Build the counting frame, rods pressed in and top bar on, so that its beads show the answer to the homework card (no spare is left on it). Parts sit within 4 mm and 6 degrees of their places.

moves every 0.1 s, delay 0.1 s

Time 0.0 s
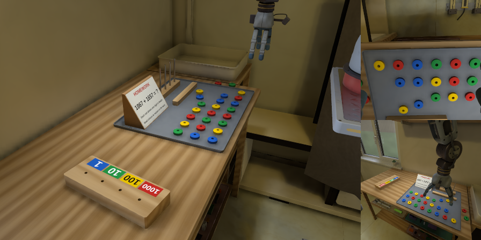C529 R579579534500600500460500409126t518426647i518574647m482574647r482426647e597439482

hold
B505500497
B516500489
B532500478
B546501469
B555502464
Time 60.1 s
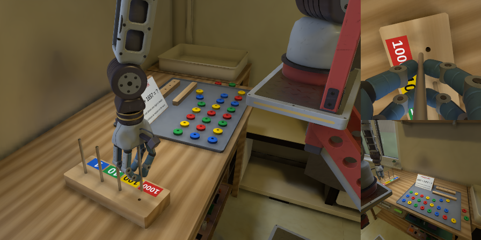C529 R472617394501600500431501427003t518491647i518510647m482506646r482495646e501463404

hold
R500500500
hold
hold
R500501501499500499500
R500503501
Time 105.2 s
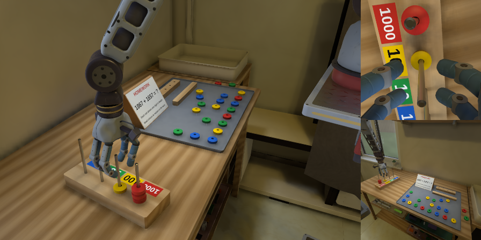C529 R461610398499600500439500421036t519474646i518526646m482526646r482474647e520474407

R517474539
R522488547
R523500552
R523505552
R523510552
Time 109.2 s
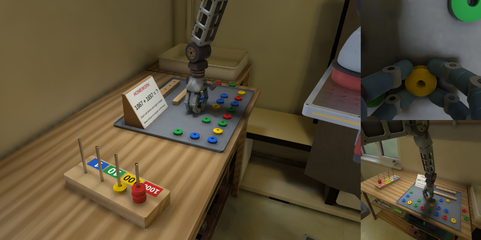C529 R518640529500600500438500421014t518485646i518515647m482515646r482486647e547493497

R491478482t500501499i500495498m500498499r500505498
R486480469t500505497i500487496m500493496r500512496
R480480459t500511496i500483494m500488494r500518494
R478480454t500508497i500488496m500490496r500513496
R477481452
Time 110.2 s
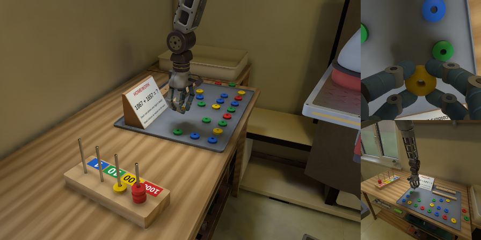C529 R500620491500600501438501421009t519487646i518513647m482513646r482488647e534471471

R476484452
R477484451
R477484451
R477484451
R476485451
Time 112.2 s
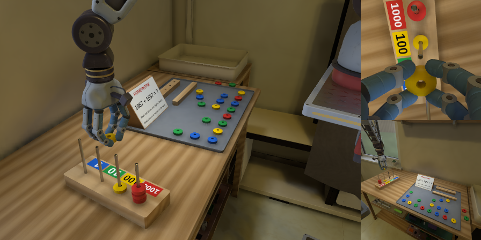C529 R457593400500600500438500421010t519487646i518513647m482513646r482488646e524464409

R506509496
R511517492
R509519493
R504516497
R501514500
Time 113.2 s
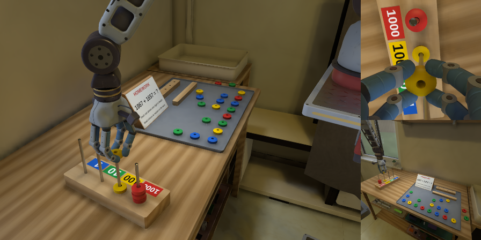C529 R461604398500600500439500421010t519487646i518513647m482513646r482488646e522469407

R500504500t499505498i501491496m501493497r501509496
R499520500t500502499i500497499m500498499r500503499
R499539500t500499500i500501500m500501500r500499500
R500550500
R501549500t500499500i500501500m500501500r500499500
R500534500t500499500m500501500
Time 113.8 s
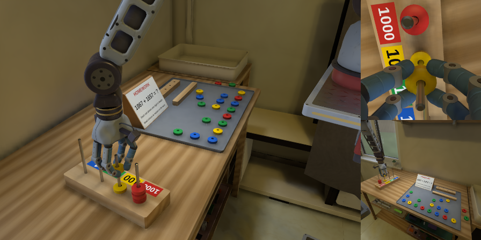C529 R460617398500600500439500421013t519485646i518515647m482514646r482486647e518480406

R500514500t500497500i500502500m500503500r500498500
R500491500t500492500i500508499m500508500r500491499
R500474500t500489500i500512499m500511500r500486499
R500458501t500492500r500489499
R502450503i500505500r500495500
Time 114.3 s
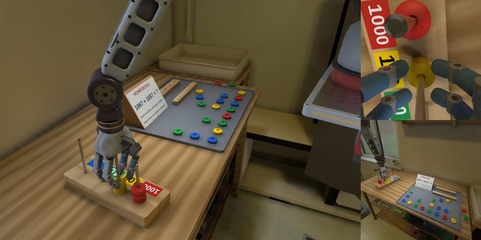C529 R460621398500600500439500421028t519478646i518521646m482521646r482479646e517483406

R508451513
R514459524
R520472536
R525484543
R528495547
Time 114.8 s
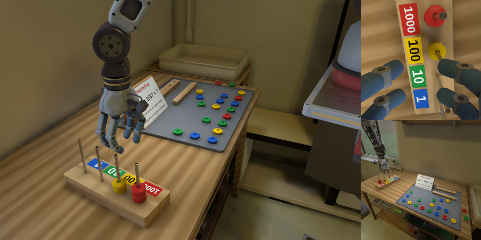C529 R466599408499600500439500421037t519474646i518526646m482526646r482474646e525462413

R527501547
R527505547
R528508547
R528510547
R527511546
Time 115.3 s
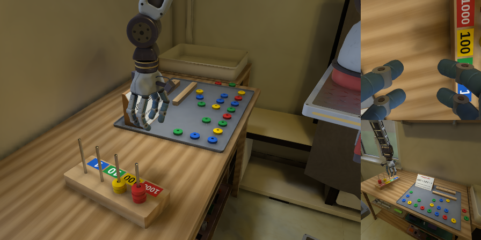C529 R480600433500600500439500421037t519474646i518526646m482526646r482474646e529456428

R526512546
R526514546
R527514546
R527514545
R526515546
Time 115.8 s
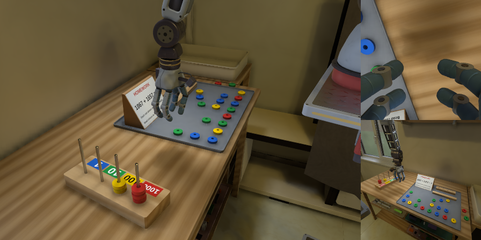C529 R495606458500600500439500421037t519474646i518526646m482526646r482474646e532457446

R526516546
R527515545
R527515545
R526515546
R526515546
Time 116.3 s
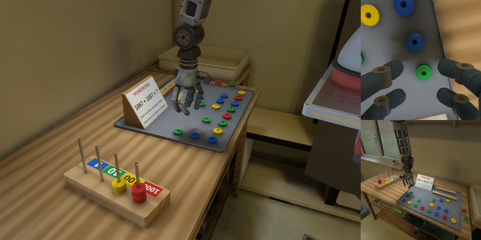C529 R509614482500600500439500421037t519474646i518526646m482526646r482474646e537462466

R526515546
R526515546500500500500
R527514546
R527513546
R526513546
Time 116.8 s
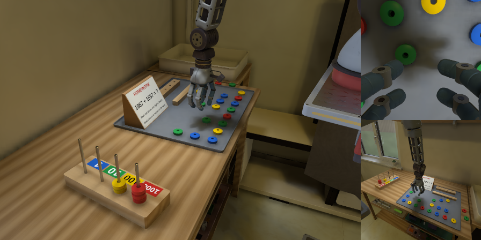C529 R523622507500600499439499421037t519474646i518526646m482526646r482474646e546470486

R526513546
R526512546
R525511543
R520508535
R514505524
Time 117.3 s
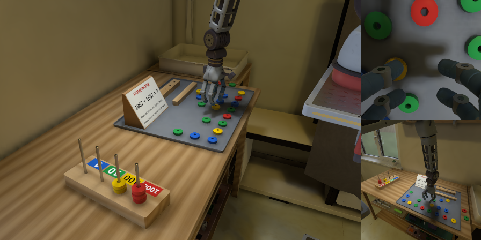C529 R535628529500600500439499421037t519474646i518526646m482526646r482474646e558479501

R507502513
R503501504
hold
hold
R499510500t500501500i500499500m500499500r500501500
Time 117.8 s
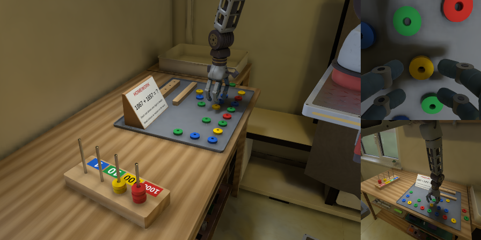C529 R541630537500600500439500421037t519474646i518526646m482526646r482474646e562481505

R499519500t500504500i500496500m500496500r500504500
R500522499
R500518499t500504500i500496500m500496500r500504500
R500513500t500504500i500496500m500496500r500504500
R500508500t500504500i500496500m500496500r500504500
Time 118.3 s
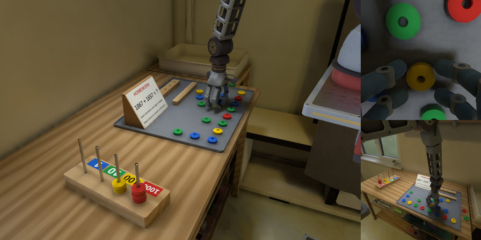C529 R541638537500600500439500421029t519478646i518523646m482523646r482477646e561488507

R500503501t500504500i500496500m500496500r500504500
Rt500504500i500496500m500496500r500504500
Rt500504500i500496500m500496500r500504500
R500499500t500504500i500496500m500496500r500504500
R499492498t500504500i500496500m500496500r500504500
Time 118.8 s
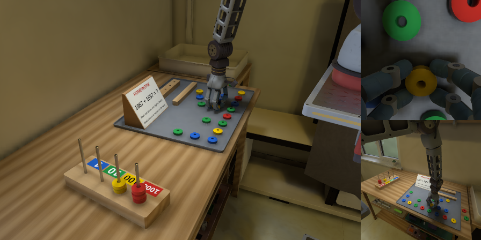C529 R541640537500600500439500421017t519484646i518517646m482517646r482483646e560490507

R497483495t500504500i500496500m500496500r500504500
R491480484t499500500i500499500m500499500r500501500
R484482473t500504498i500493497m500493497r500507497
R477482463t500508496i500487494m500487494r500513494
R475482458t500511495i500484493m500485493r500516493
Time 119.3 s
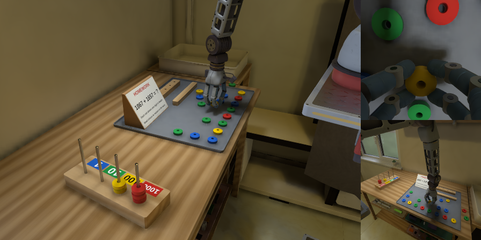C529 R537633531500600500439500421012t518487646i518515646m482514646r482486646e557482502

R473483456i500486494
R473484456t499509496m500487495r500514494
R473484455
R473485455
R472485455
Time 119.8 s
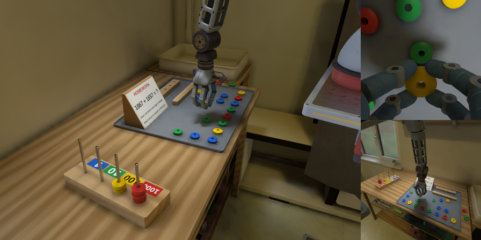C529 R523624508500600500438500421008t519489645i518513645m482512645r482487645e546472486

R473485455
R473486455
R472486456
R473486456
R473486455
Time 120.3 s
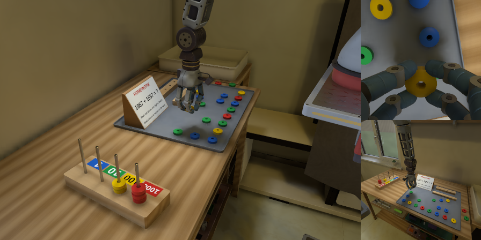C529 R508616484500600500439500421008t519489645i518513645m482512645r482487645e536464467

R472487455
R472487455
R473487455
R472486455
R472487455
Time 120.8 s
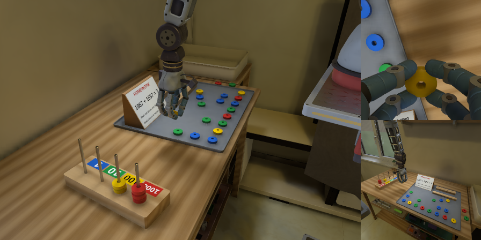C529 R493609460500600500438500421008t519489645i518513645m482512645r482488645e530460448

R473488455
R472488455
R472487455500500500500
R472488455
R472488455
